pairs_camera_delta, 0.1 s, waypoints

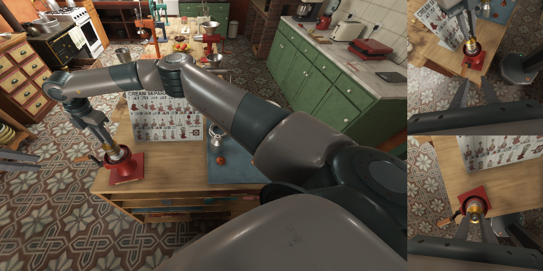R -406 24 645, 0 64 77, 95 25 -20, 27. L -580 95 527, 40 32 86, 60 62 -51, 36. Base. Head -32 50. Camera 1602, 0 -63 -77

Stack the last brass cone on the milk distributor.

R: position x=+0 y=+16 z=+19 rotation rx=+0.2 ry=+0.0 rz=+0.2 grip=-27 | L: position x=+0 y=+0 z=+0 rotation rx=+0.1 ry=+0.0 rz=+0.2 | base forward=+0 left=+0 turn_left=+0.0 | head pan=+0.1 tilt=+0.0
